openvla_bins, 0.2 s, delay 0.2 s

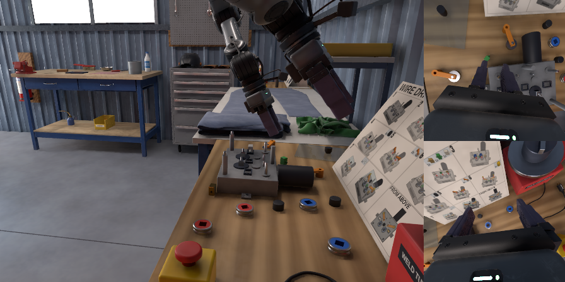R 234 -65 528, 56 83 0, -41 28 -87, 94. L 187 -34 886, 44 89 8, -41 29 -86, 32. Base. Camera 359, 0 -95 -31

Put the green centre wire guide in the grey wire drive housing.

128 128 128 128 128 128 255 137 137 134 128 77 117 86 128 128 128
